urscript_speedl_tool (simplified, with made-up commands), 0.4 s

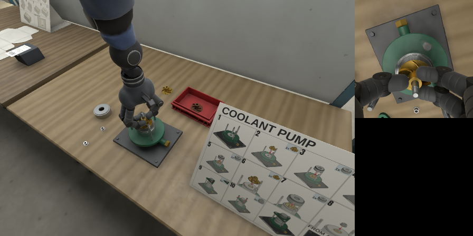R -127 479 388, 0 100 1, -80 0 -60, 8, tips 0 -18 158, 15 12 160, -15 13 160. Base. Camera 590, -1 77 64, 100 2 0

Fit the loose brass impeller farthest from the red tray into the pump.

speedl(in_tool([0.001, 0.001, 0.003, 0.00, 0.00, 0.00]), a=5)
rq_move(255)
set_thumb([0.000, 0.000, 0.000])
set_index([0.000, 0.000, 0.000])
set_middle([0.000, 0.000, 0.000])
set_base([0.000, 0.000, 0.000])
